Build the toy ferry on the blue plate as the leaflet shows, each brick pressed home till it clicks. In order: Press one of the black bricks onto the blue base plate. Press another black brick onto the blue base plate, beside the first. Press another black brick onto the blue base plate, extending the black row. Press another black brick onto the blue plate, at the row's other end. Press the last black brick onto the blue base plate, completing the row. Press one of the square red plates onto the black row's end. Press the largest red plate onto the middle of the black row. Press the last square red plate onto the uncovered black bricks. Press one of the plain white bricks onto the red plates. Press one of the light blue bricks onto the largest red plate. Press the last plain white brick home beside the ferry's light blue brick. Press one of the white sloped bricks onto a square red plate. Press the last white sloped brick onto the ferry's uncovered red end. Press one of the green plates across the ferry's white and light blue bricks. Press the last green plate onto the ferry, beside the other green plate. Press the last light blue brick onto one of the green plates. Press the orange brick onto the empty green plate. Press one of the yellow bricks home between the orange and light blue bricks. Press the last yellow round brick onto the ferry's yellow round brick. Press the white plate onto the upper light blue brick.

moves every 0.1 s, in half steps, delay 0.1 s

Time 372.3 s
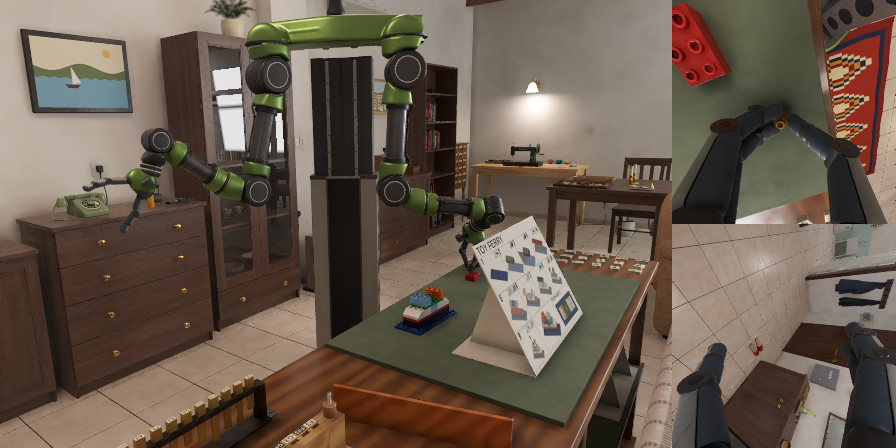C512 R340556580433552447458415469126t500425646i512574647m488574647e428556651 L616631673494599510452488587005t500511645i512490647m488489647e545558650

L501482502t500491497
L499466496500502500500
L495452472496516505500
L489448440492532510500
L479450408485552517500
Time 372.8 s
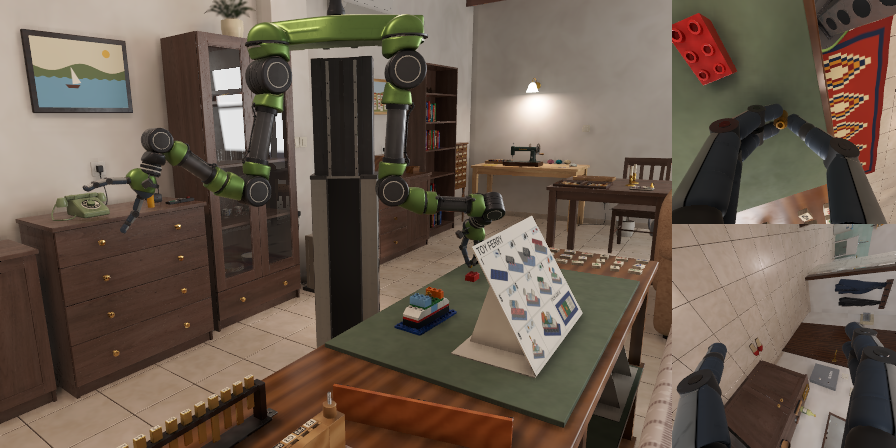C512 R340556580433552447458415469126t500425646i512574647m488574647e428556651 L616625671493599509456489589004t500511645i512490646m488489647e542558650

L472458386482566519500t500491496i500507498m500509497
L466468378480574523500
L464474378477578523500
L460480380477580523500i500507497m500509496
L458482384477580520500
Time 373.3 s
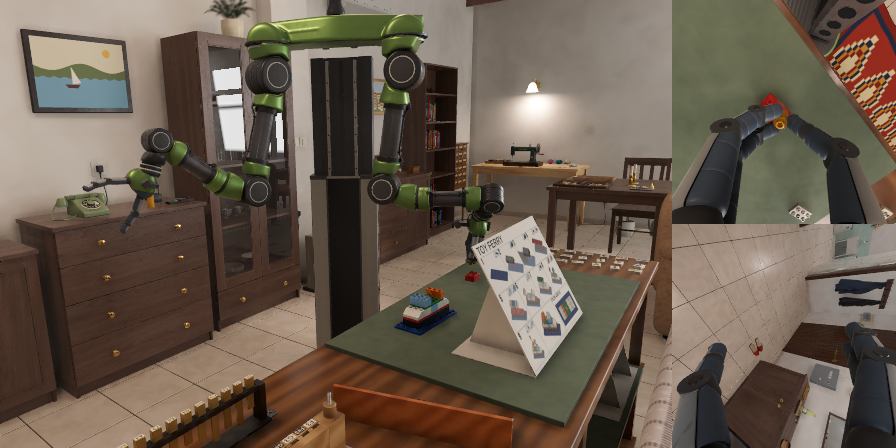C512 R340556580433552447458415469126t500425646i512574647m488574647e428556651 L609617646482598503506498600004t500511645i512490647m488488647e538557657

L456486385478580517500
L455486386477580516500
L454486389476582514500
L451486391477582513500
L448486393478582510500
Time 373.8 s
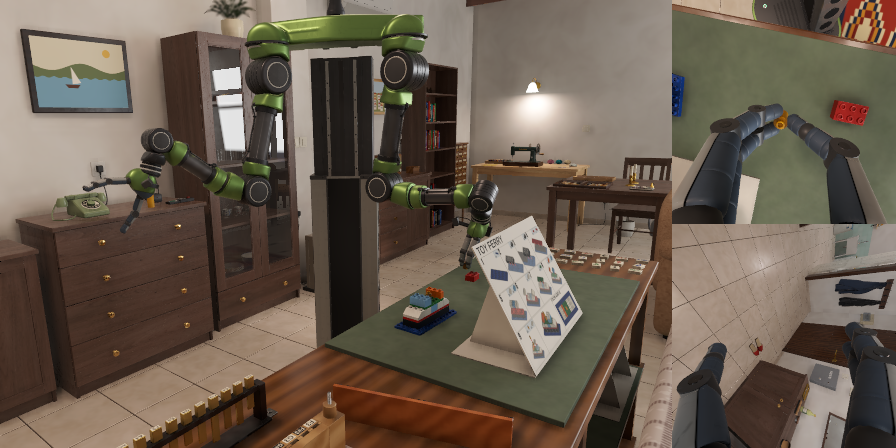C512 R340556580433552447458415469126t500425646i512574647m488574647e428556651 L600614622472596503560515578004t500511645i512490646m488489647e540557663

L445486393478582507500
L442484392479582504500
L440484393478582503500
L436484394478582500500
L433484396479582497500
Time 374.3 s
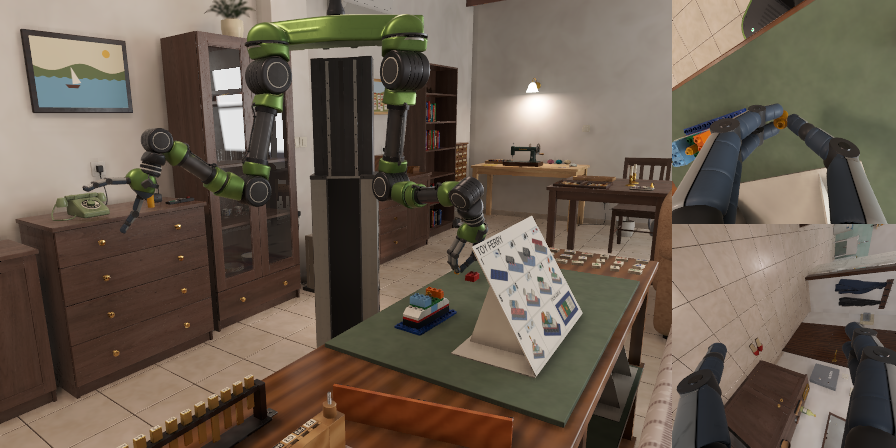C512 R340556580433552447458415469126t500425646i512574647m488574647e428556651 L589611601471595508591525533004t500511645i512490646m488489647e546557665

L428484396479582495500
L425484399480582492500
L423486400479580487500
L422490405480578485500
L427494416482570483500
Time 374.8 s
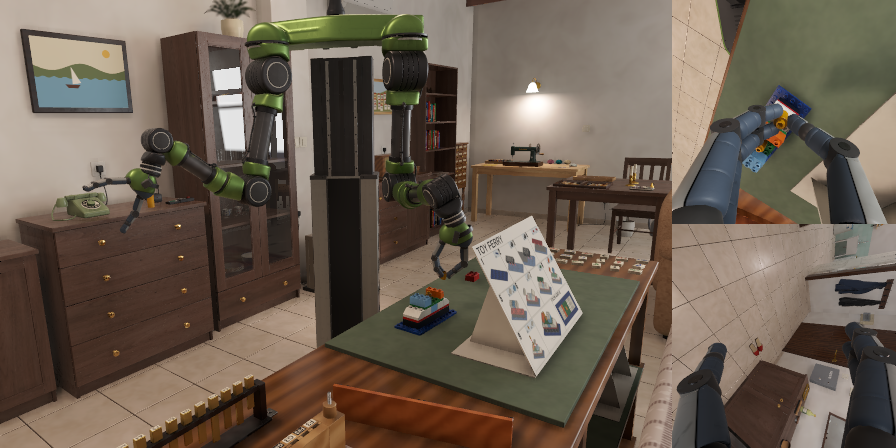C512 R340556580433552447458415469126t500425646i512574647m488574647e428556651 L572608577484598510592519466004t500511645i512490646m488489647e553558662

L437500431486560486500
L456508455489542491500
L474516476493526493500
L489514491
hold
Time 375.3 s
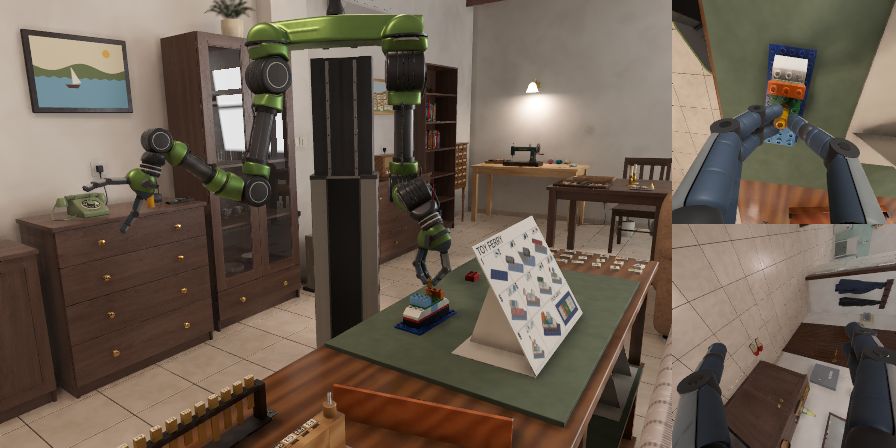C512 R340556580433552447458415469126t500425646i512574647m488574647e428556651 L561609565496600506576507435004t500511645i512490646m488489647e555558660

hold
hold
L501500502
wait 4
L503498501498500501500
L502498499
L502502499
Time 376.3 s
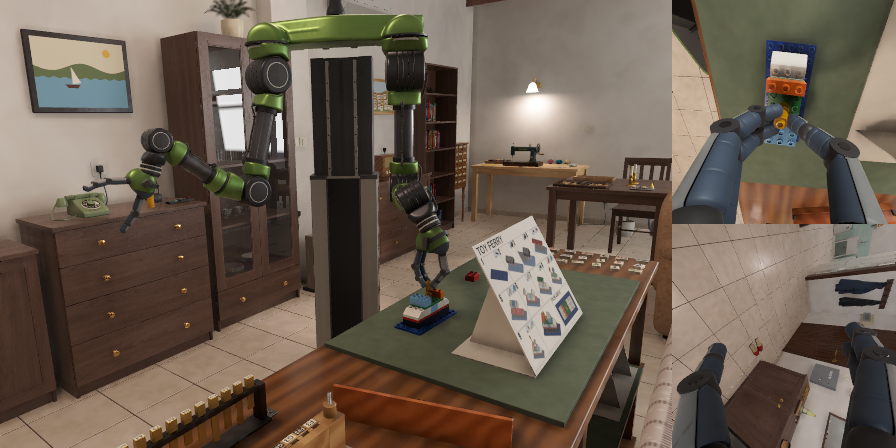C512 R340556580433552447458415469126t500425646i512574647m488574647e428556651 L561610565496600505575506434004t500511645i512490646m488489647e555558660

L501508502
L503510501
L504510502
L504506502
L502504506
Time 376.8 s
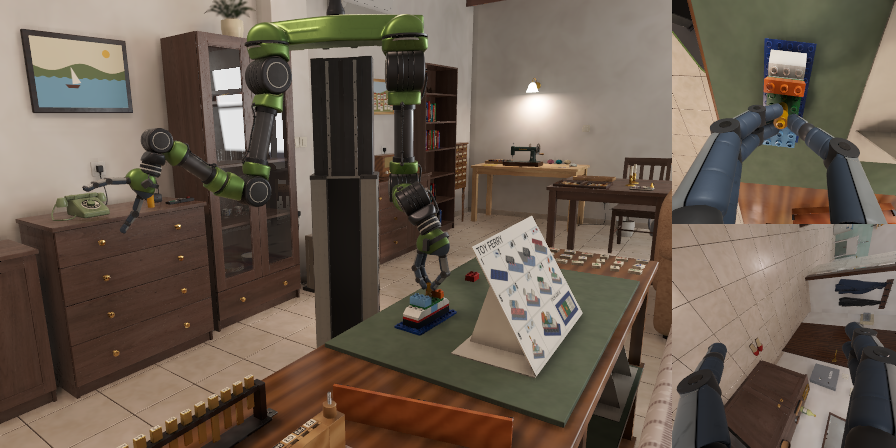C512 R340556580433552447458415469126t500425646i512574647m488574647e428556651 L561611565496600504575506434004t500511645i512490646m488489647e555558660

L499500506
L496500505
L497500499
L499502498
L502502499
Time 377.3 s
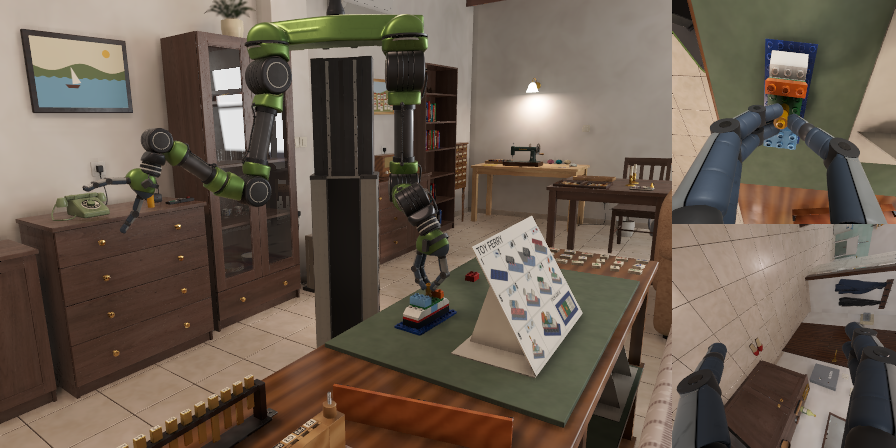C512 R340556580433552447458415469126t500425646i512574647m488574647e428556651 L561611565496600504575506434004t500511645i512490646m488489647e555558660

L503502501
L504506502
L504510502
L502512503
L502516503
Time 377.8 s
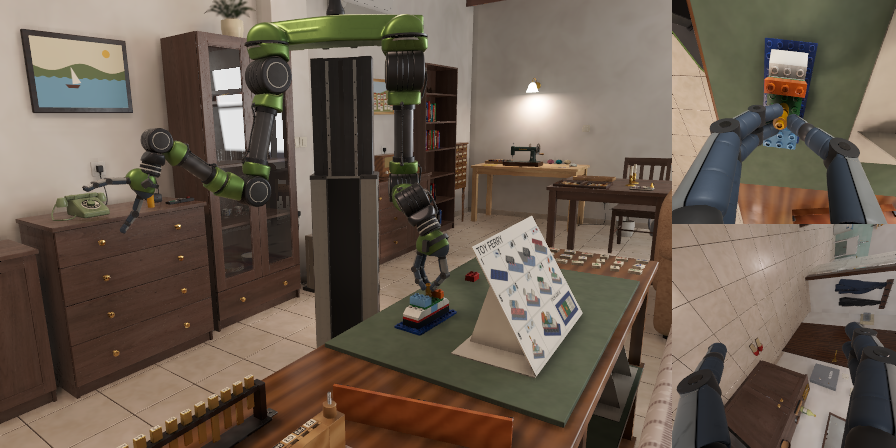C512 R340556580433552447458415469126t500425646i512574647m488574647e428556651 L561612565496600504575506434003t500510645i512490646m488488647e555558660

hold
hold
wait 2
L501500502
hold
hold
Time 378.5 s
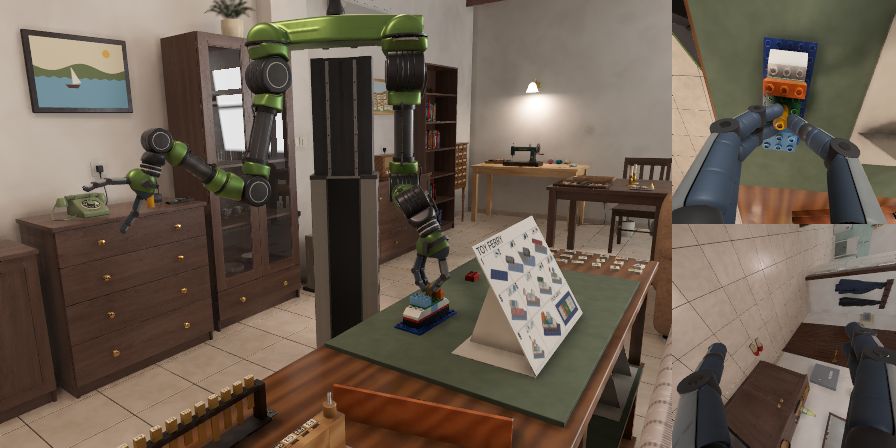C512 R340556580433552447458415469126t500425646i512574647m488574647e428556651 L561613565496600504575506434004t500510645i512491646m488488646e555558660

hold
L501500502
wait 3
Lt500495498i500505498m500507498
L502504503t500498499i500501499m500502499
L501506504t500501500i500499500m500499500
Lt500502500i500498500m500498500
Lt500503500i500496500m500496500
L501504502t500504500i500494500m500495500
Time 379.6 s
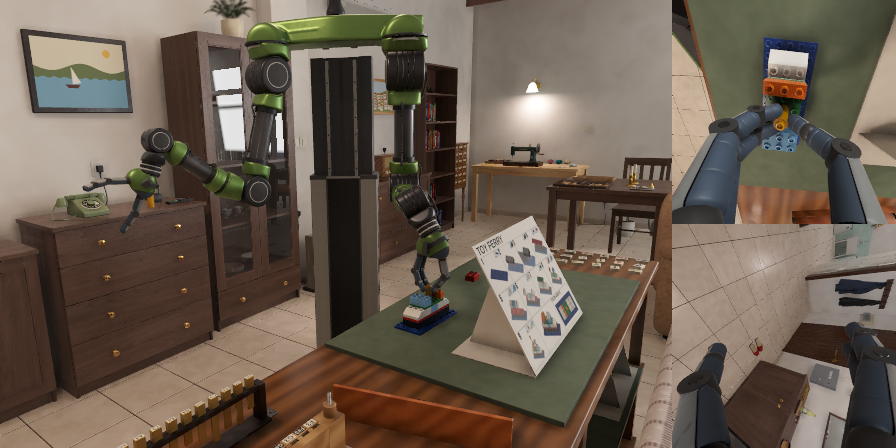C512 R340556580433552447458415469126t500425646i512574647m488574647e428556651 L561613565496600504575506434007t500512645i512490646m488487647e555558660

Lt500510500i500489500m500490500
Li500491500m500494500
hold
hold
hold
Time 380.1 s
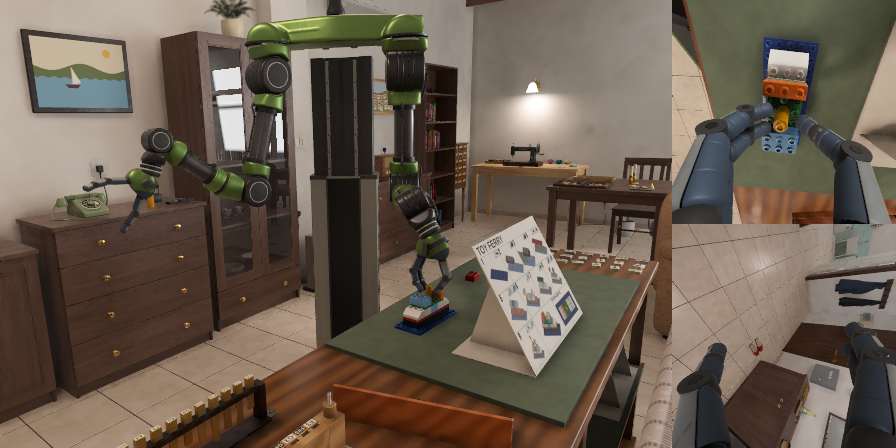C512 R340556580433552447458415469126t500425646i512574647m488574647e428556651 L561614565496600504575506434027t500523645i512478646m488479646e555558660

L501498502
L501496502
L501494502
L501494502
L501494502
L501490502
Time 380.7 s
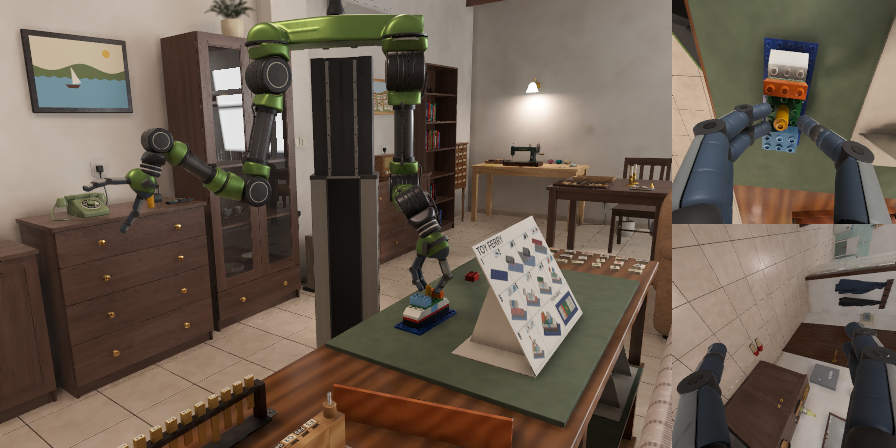C512 R340556580433552447458415469126t500425646i512574647m488574647e428556651 L561613565496600504575506434027t500523645i512478646m488479646e555558660

L501482502
L501474502
L501470502
L502472503
L501480502
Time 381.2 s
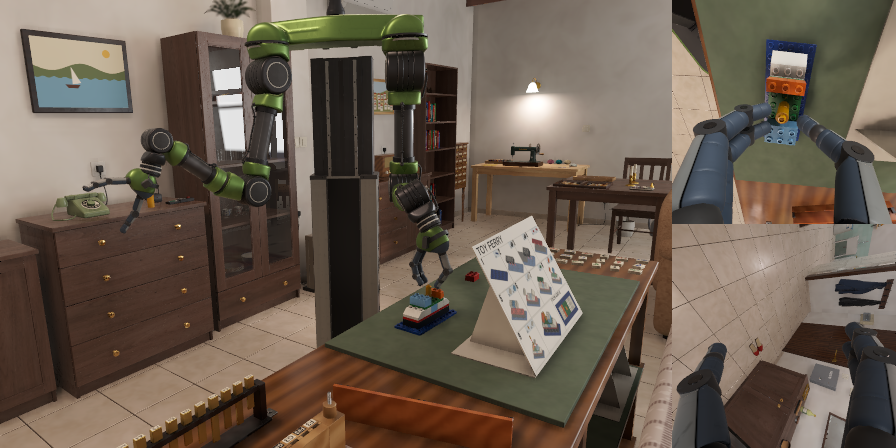C512 R340556580433552447458415469126t500425646i512574647m488574647e428556651 L561608565496600504575506434027t500523645i512478646m488479646e555558660

hold
L501496502
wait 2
Lt500500501i500500501
Lt500509503i500492503m500491502
Lt500525505i500475505m500474505
Lt500539503i500458502m500459503
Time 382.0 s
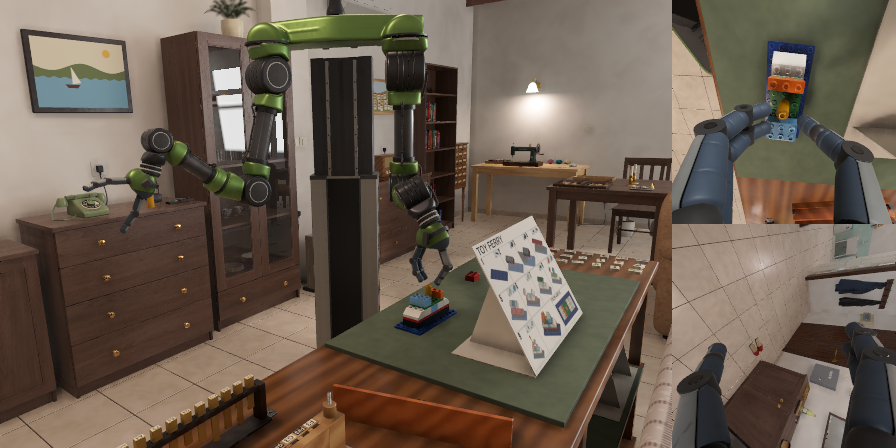C512 R340556580433552447458415469126t500425646i512574647m488574647e428556651 L561607565496600504575506434035t500527647i512474648m488475648e555558660

Lt500543498i500457498m500460499
Lt500531495i500469495m500469495
hold
Li500494498
hold
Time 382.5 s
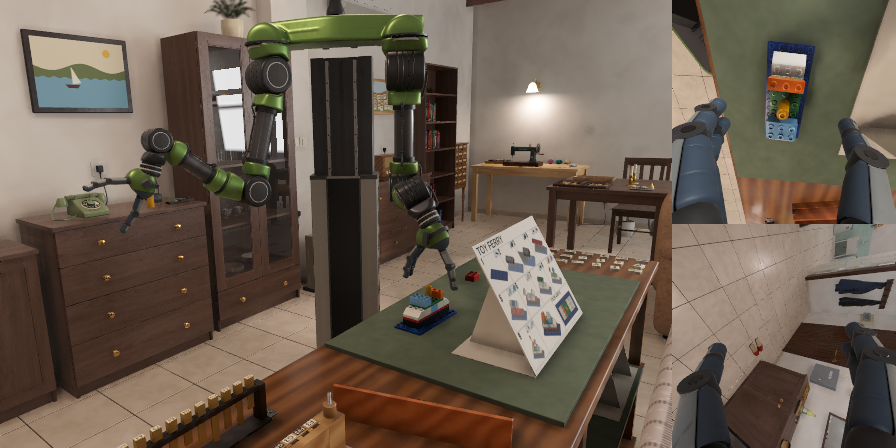C512 R340556580433552447458415469126t500425646i512574647m488574647e428556651 L561607565496600504575506434126t500574646i512427647m488428647e555558660

L505500504500498500500
L519502511503492501500
L538504520507484503500t500495500i500505500m500505500
L563508537509472503500t500488500i500512500m500512500
L584512550512462504500t500488500i500512500m500512500
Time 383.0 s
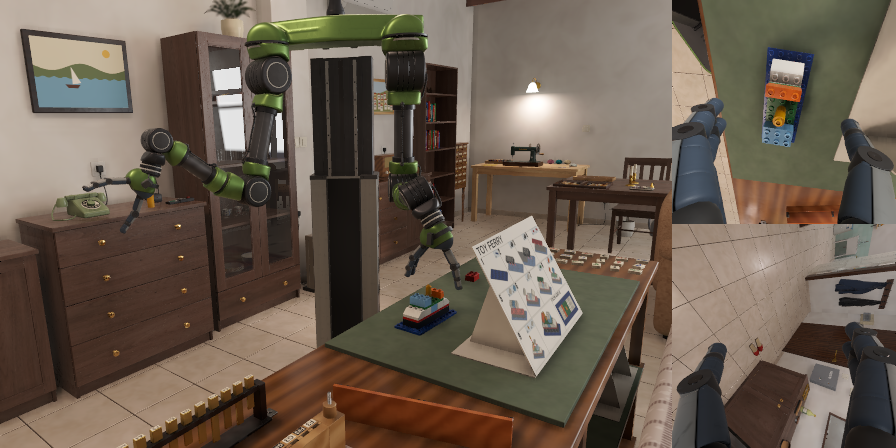C512 R340556580433552447458415469126t500425646i512574647m488574647e428556651 L566607568494600507580509441121t500570646i512431647m488432647e554558660

L604516565515452504500t500489500i500511500m500511500
L611518572515448504500t500489500i500511500m500511500
L609518576514448503500t500488500i500511500m500511500
L601518572513452501500t500489500i500511500m500511500
L591516567512458499500t500489499i500511499m500511499
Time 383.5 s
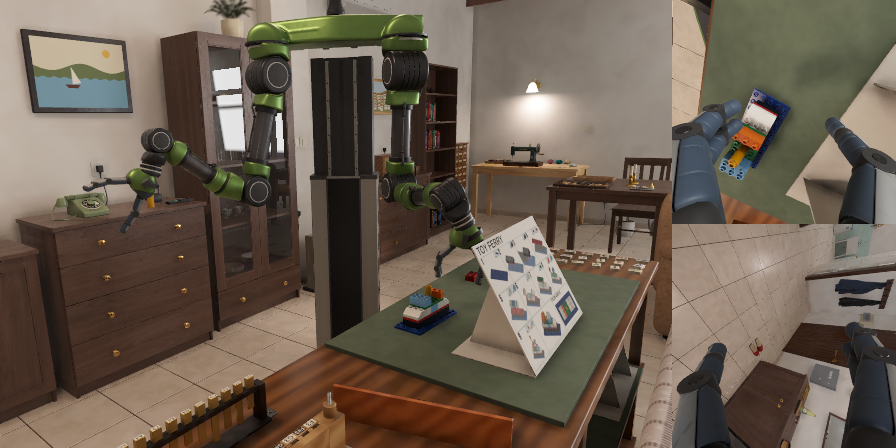C512 R340556580433552447458415469126t500425646i512574647m488574647e428556651 L588611582487598513595516474086t500552646i512449647m488449647e551558661

L586516563511462498500t500489494i500511494m500511494
L587516569511462498500t500488490i500512490m500512490
L595516576511460495500t500492495i500505498m500505498
L602516588511456495500t500495500i500503500m500503500
L608518593510456493500t500498497i500501498m500501498
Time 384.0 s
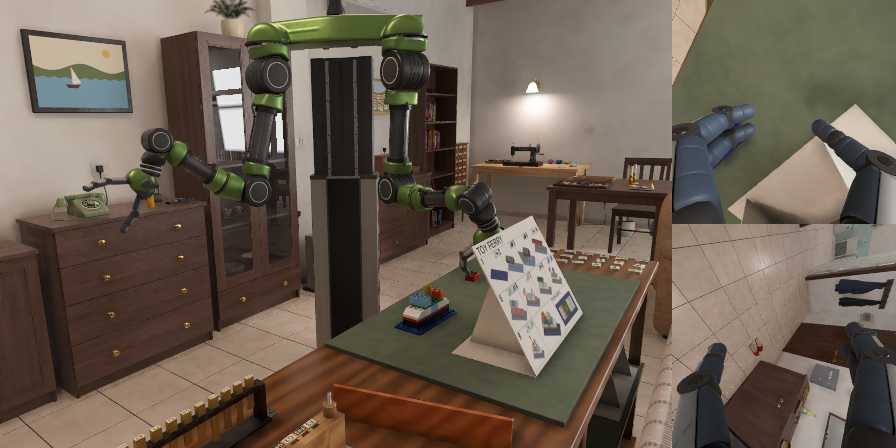C512 R340556580433552447458415469126t500425646i512574647m488574647e428556651 L607615597483597516599516505059t500538639i512461642m488461642e549558658

L607518595508456494500t500498498i500503497m500503497
L600516592507460493500t500495497i500504497m500504497
L590514587506464494500t500501498i500499499m500499499
L583512581504468492500t500499500i500501500m500500499
L577510579504470492500t500501496i500500495m500500495
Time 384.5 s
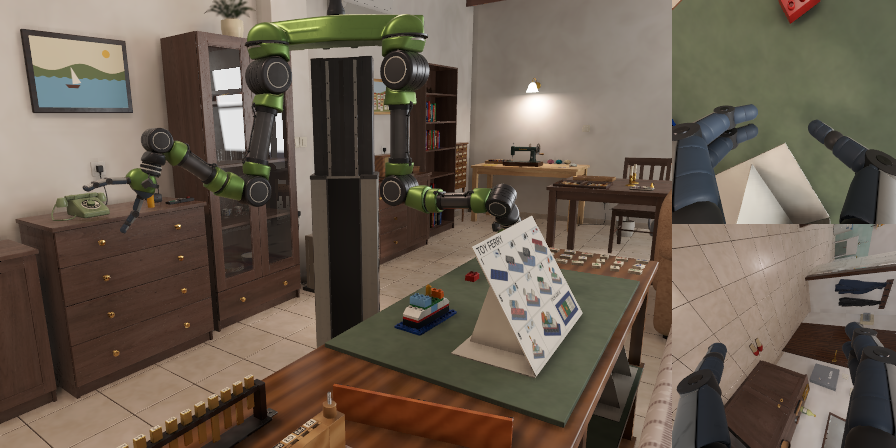C512 R340556580433552447458415469126t500425646i512574647m488574647e428556651 L628618616482597515593513534054t500535636i512464638m488464638e551558652

L577510579503472491500t500499500i500500499m500500499
L580510586502470492500t500496498i500503499m500503499
L585512595501468490500t500500499i500500499m500501500
L592512605499466488500t500497499i500503499m500503499
L593512611498466487500t500502500i500499500m500499500
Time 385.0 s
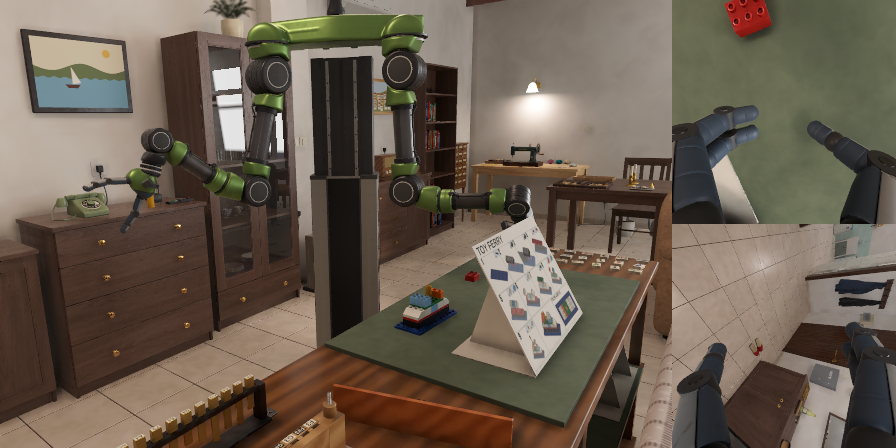C512 R340556580433552447458415469126t500425646i512574647m488574647e428556651 L645621634484598511583507555049t500533634i512467636m488467636e559558648

L592512616497466485500t500498499i500501500m500501499
L592512619496466483500t500503499i500499498m500499498
L589514621493468483500i500499498m500499498
L583516620493468483500
L572518608493472483500
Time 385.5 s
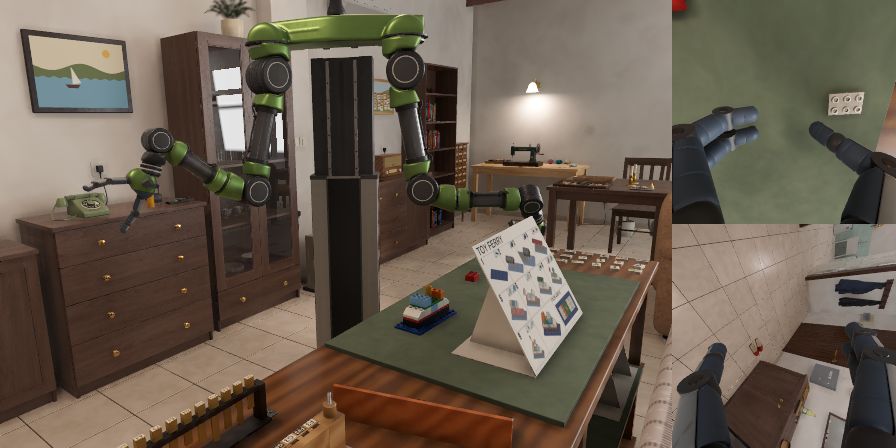C512 R341556580433552447458415469126t500425646i512574647m488574647e428556651 L664624659493600504568502574052t500535633i512466634m488466634e571557649

L560520592494476484500
L541520564495484489500
L524520539497490492500
L511514517
hold
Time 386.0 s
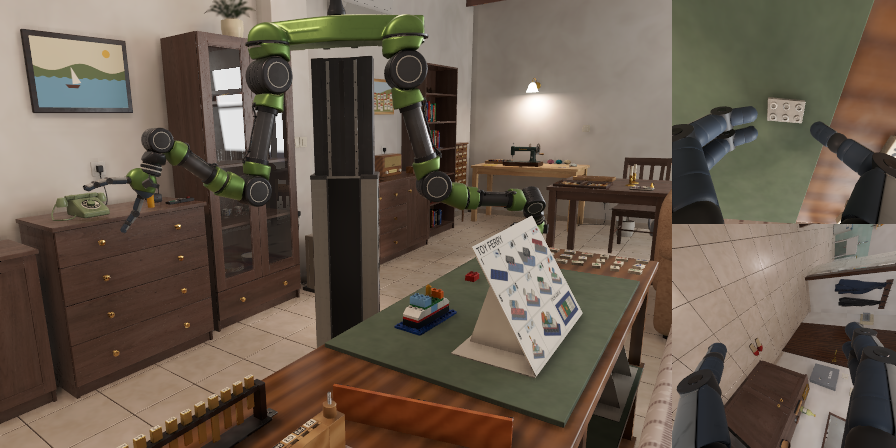C512 R341556580433552447458415469126t500425646i512574647m488574647e428556651 L673628672500600500558501581053t500536633i512465634m488466634e579555652

hold
hold
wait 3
L498508501
L497518502
L497530502
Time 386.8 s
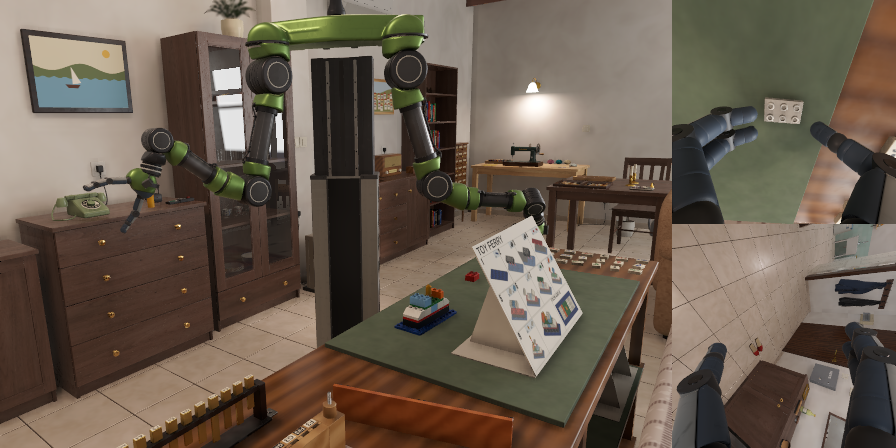C512 R341556580433552447458415469126t500425646i512574647m488574647e428556651 L673629672500600500558500581053t500536633i512465634m488466634e579555652

L498534501
L500532500
L501524502
L501514502
hold
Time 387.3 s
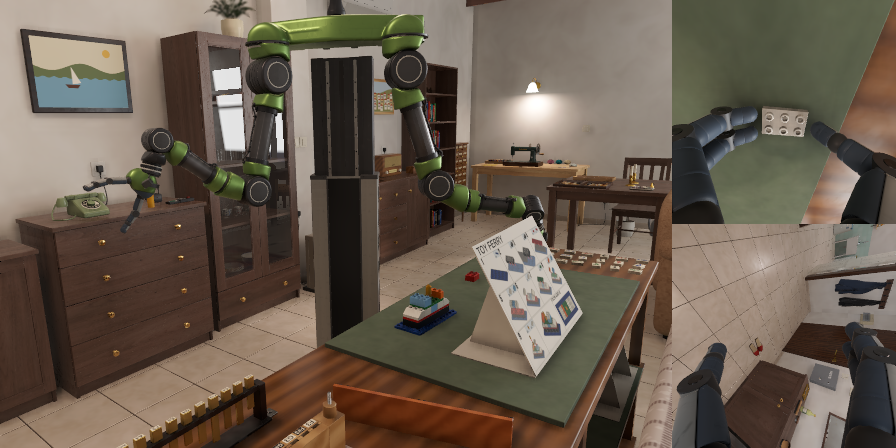C512 R341556580433552447458415469126t500425646i512574647m488574647e428556651 L673635672500600500558500581053t500536633i512465634m488466634e581555652

L498502501500498500500
L498500501t500496497i500504497m500504497
Lt500495497i500505497m500505497
Lt500495497
Lt500496499i500504499m500504499
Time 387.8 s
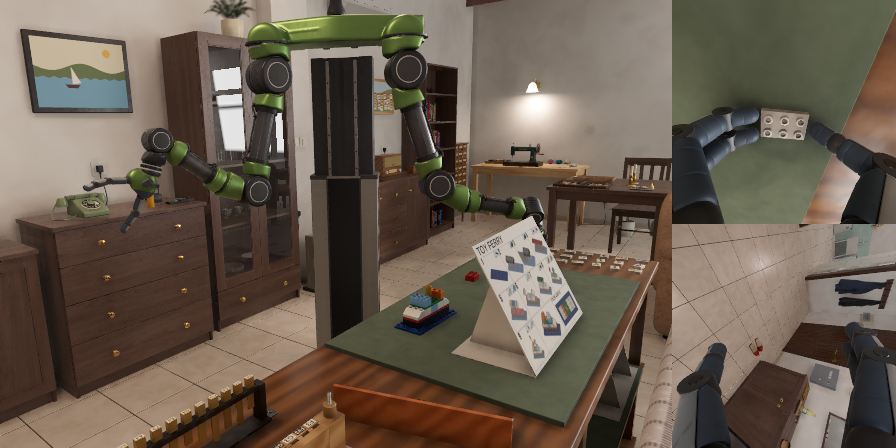C512 R341556580433552447458415469126t500425646i512574647m488574647e428556651 L673636672500600500558500582046t500532630i512469632m488469631e581555652

Lt500495499i500505499m500506499
Lt500495500i500506500
Lt500495500i500505500m500502500
Lt500495500i500501500m500499500
Lt500495500i500500499
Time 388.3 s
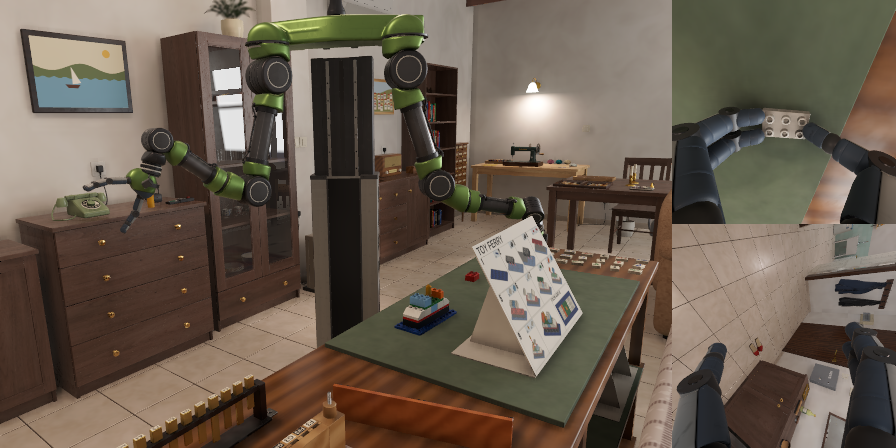C512 R340556580433552447458415469126t500425646i512574647m488574647e428556651 L673636672500600500558500582036t500526630i512473632m488473631e581555652

Lt500499500i500502499m500501500
Lt500498498i500504498m500503499
Lt500497498i500506498m500504499
hold
hold
L499482503
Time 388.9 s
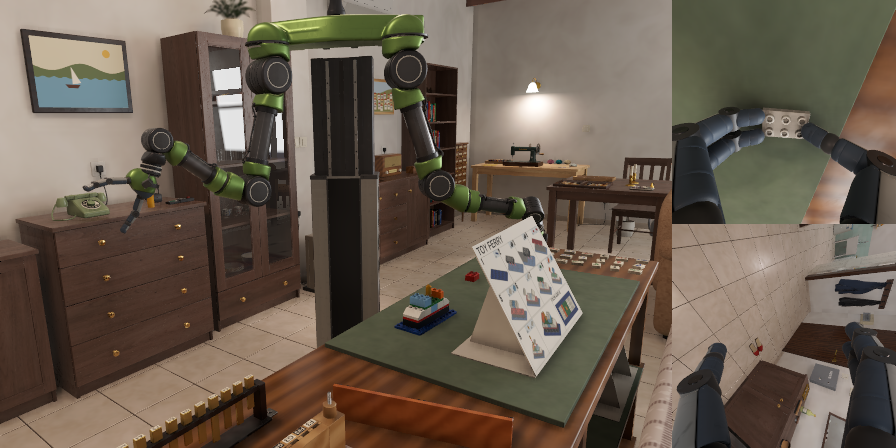C512 R341556580433552447458415469126t500425646i512574647m488574647e428556651 L673636672500600500558500582035t500526629i512473631m488473631e581555652

L498462497501502502500i500504499
L484446470503508505500
L465444434507516510500
L443448401509524513500
L429454384510530515500
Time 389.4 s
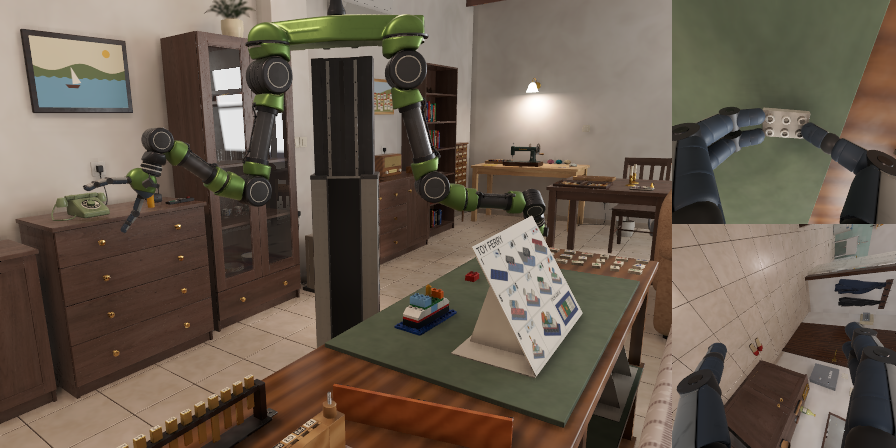C512 R341556580433552447458415469126t500425646i512574647m488574647e428556651 L668626664496600504564500577035t500526629i512473631m488473631e574556650

L418462377510532515500
L412470376507534514500
L409474378504536514500
L405476380504536514500
L405480388503536512500
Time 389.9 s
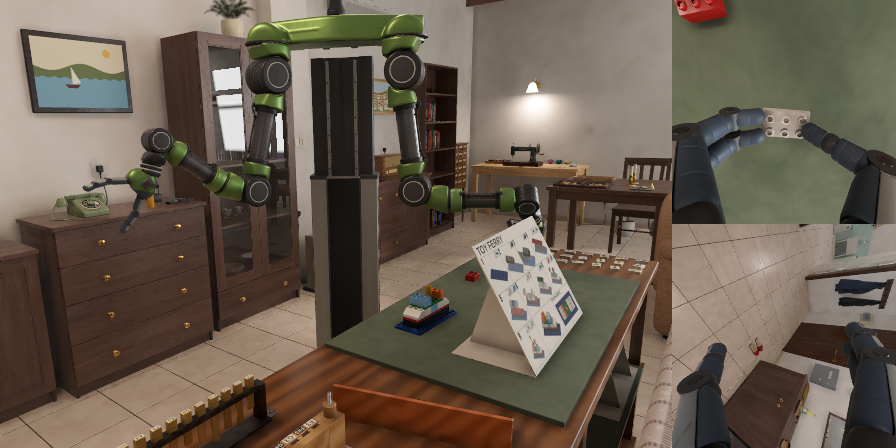C512 R340556580433552447458415469126t500425646i512574647m488574647e428556651 L652620640489599512579502561035t500526629i512473631m488473631e563558648

L410482394502536511500
L418484406499534510500
L424484416498530508500
L427486424497528507500
L429488427497528507500
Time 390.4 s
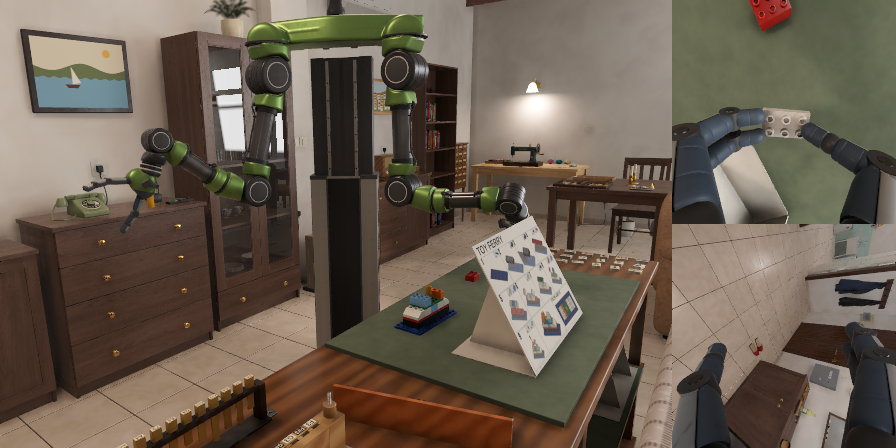C512 R340556580433552447458415469126t500425646i512574647m488574647e428556651 L632616617487598517592506538035t500526629i512473631m488473631e553559651

L428488428497530507500
L425486425496530505500
L420484421494532506500
L414482418493536504500
L407480415493540504500
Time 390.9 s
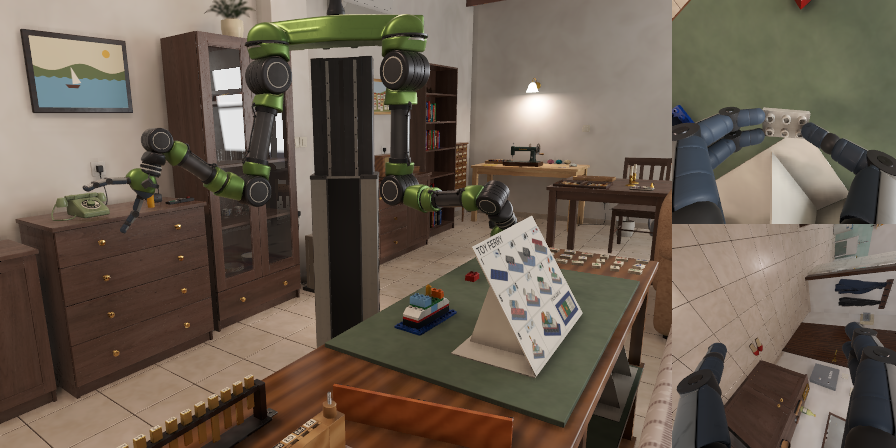C512 R340556580433552447458415469126t500425646i512574647m488574647e428556651 L615612600488598518598510515035t500526629i512473631m488473631e551558655

L402480414492542503500
L404482418492540503500
L407484425489538502500
L405484426489538502500
L399484425488542501500
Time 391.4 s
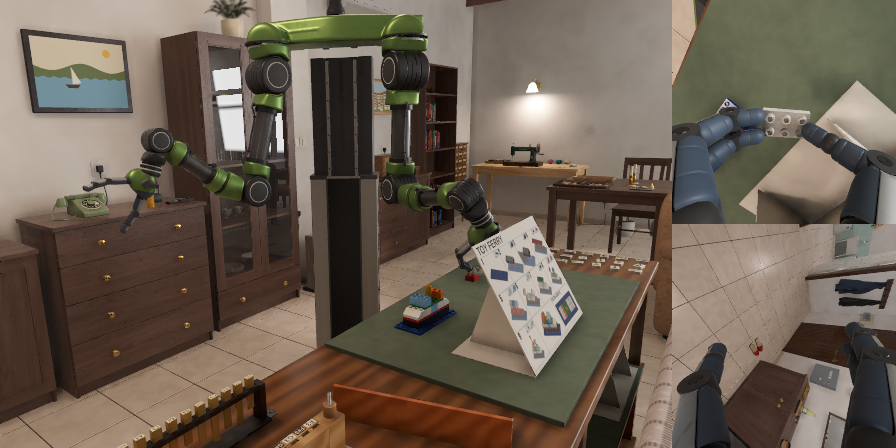C512 R340556580433552447458415469126t500425646i512574647m488574647e428556651 L597609584492598516599510488035t500526629i512473631m488473631e551558657

L389486420487546499500
L379488420484550498500
L370496421482550498500
L369504427481550496500
L378518437483546497500
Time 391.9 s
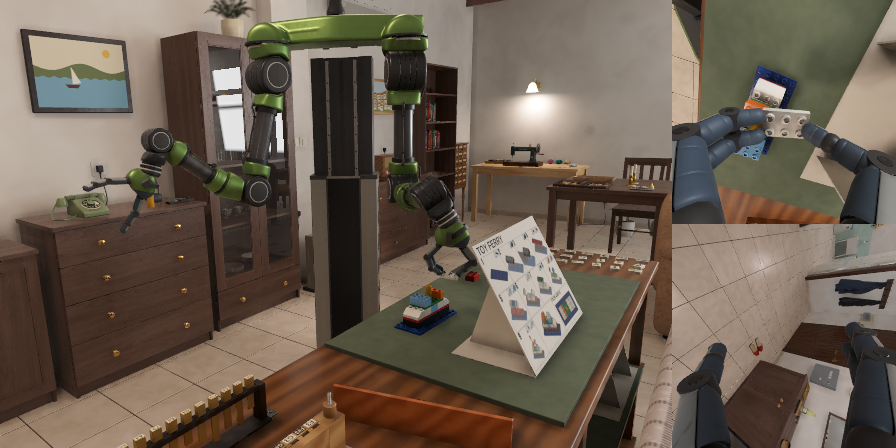C512 R340556580433552447458415469126t500425646i512574647m488574647e428556651 L569607566499600508587504451035t500526629i512473631m488473631e554558657

L395530448486542497500
L426536465488530501500
L454534478492518503500
L479522490
hold
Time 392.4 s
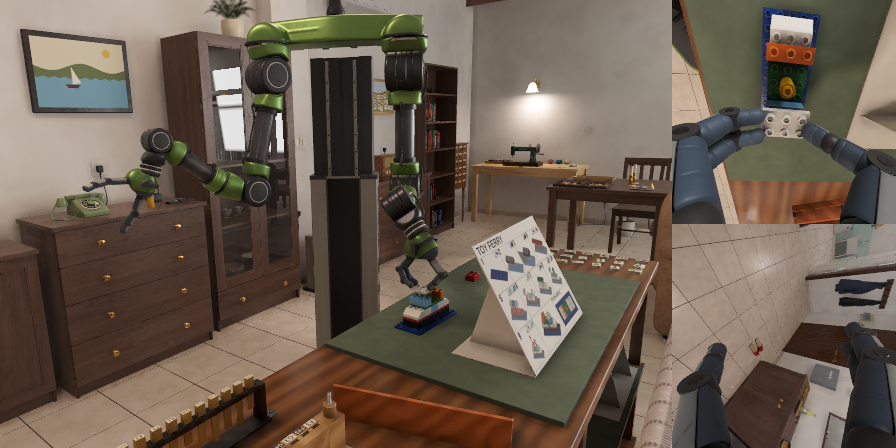C512 R340556580433552447458415469126t500425646i512574647m488574647e428556651 L553613558501600501575499434035t500526629i512473631m488473631e555558655

hold
hold
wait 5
L502502503499500498500
L503502505
L503506505
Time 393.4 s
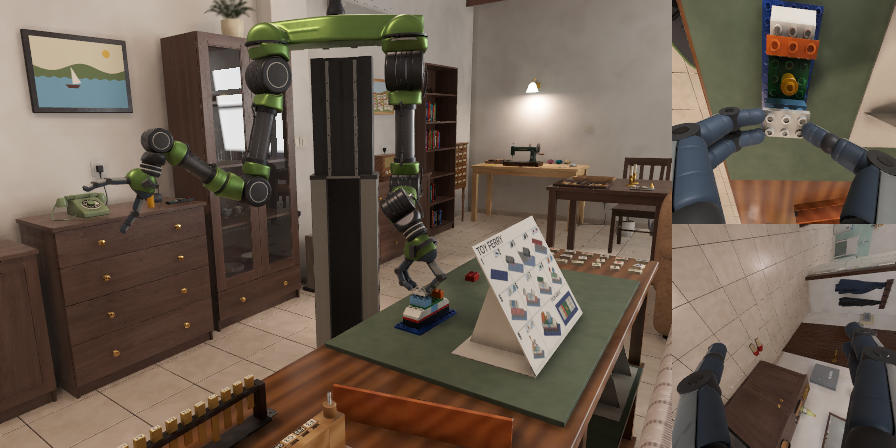C512 R340556580433552447458415469126t500425646i512574647m488574647e428556651 L553614558501600500575499434035t500526629i512473631m488473631e555558655

L503508501
L502510499
L503508498
L503506501
L503504505
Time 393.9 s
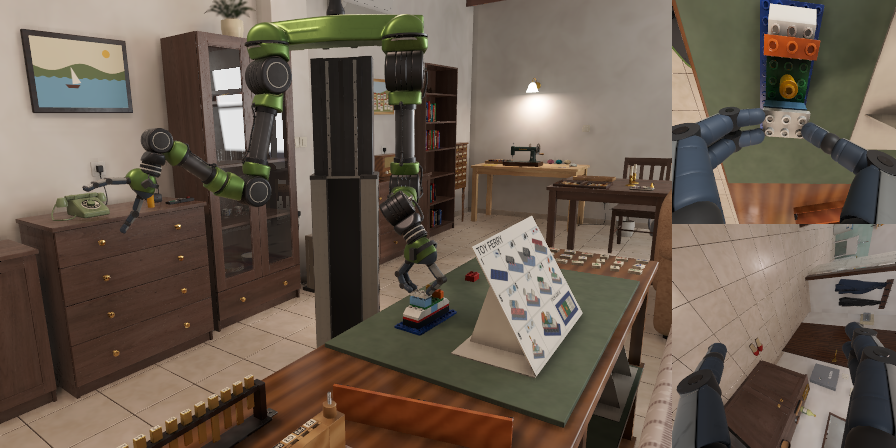C512 R340556580433552447458415469126t500425646i512574647m488574647e428556651 L554615558502600500575499434035t500526629i512473631m488473631e555558655

L499502506
L496502505
L497502502
L499502498
L502502499
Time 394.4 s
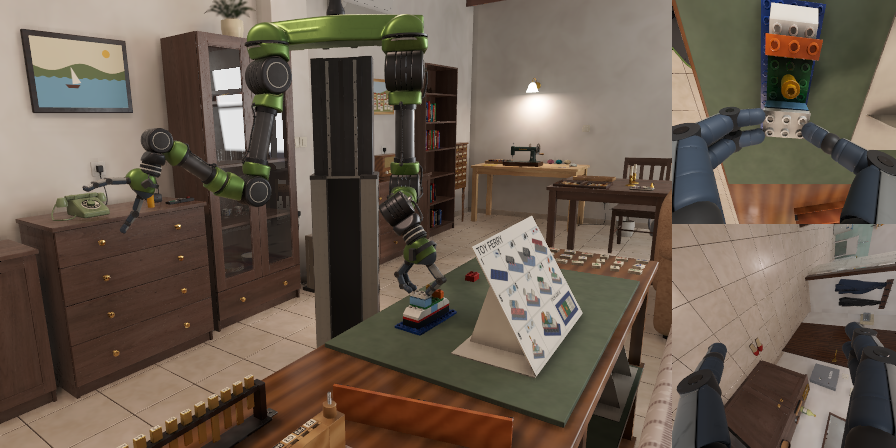C512 R340556580433552447458415469126t500425646i512574647m488574647e428556651 L553616558502600500575499434035t500526629i512474631m488474631e555558655

L503502501
L503508501
L501514502
L502520503
L502526503
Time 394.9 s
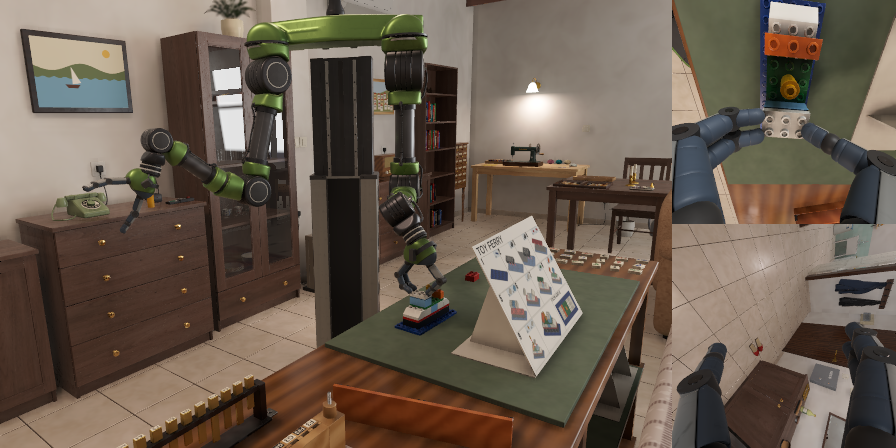C512 R340556580433552447458415469126t500425646i512574647m488574647e428556651 L553616558502600499575498434035t500526629i512473630m488473630e555558655

L502530503
L502530503
hold
hold
L502528503
